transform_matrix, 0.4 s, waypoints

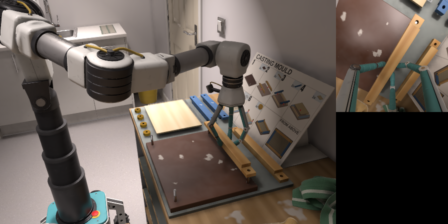R 606 -404 932, 0 1 -100, 100 0 0, 31, tips 0 -28 199, 16 11 199, -15 11 199. Base. Camera 236 -1099 1459, 21 86 -47, 96 -27 -6
matrix: -0.003 1.000 -0.005 0.606 1.000 0.003 0.005 -0.404 0.005 -0.005 -1.000 0.932; gripper: 0.031; thumb: 0.000 -0.028 0.199; index: 0.016 0.011 0.199; middle: -0.015 0.011 0.199
base: 0.000 0.000 0.000

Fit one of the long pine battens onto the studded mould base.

matrix: -0.012 1.000 0.002 0.605 1.000 0.012 0.016 -0.403 0.016 0.002 -1.000 0.916; gripper: 0.016; thumb: 0.000 -0.018 0.197; index: 0.015 0.006 0.198; middle: -0.012 0.003 0.197
